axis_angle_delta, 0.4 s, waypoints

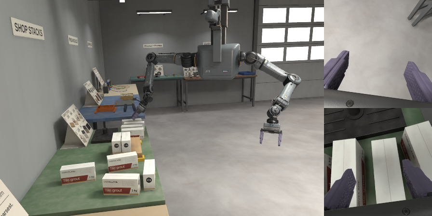R 170 -702 144, 23 -59 -77, -92 -38 2, 80. L 490 367 109, 60 -12 -79, -20 -98 0, 94. Base. Camera 2085 186 688, -93 -30 -22, -30 95 -4

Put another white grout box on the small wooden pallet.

right position: -0.9 -1.7 -1.6; rotation: 0.06 -0.44 -0.89 2.2
left position: 0.0 0.0 0.0
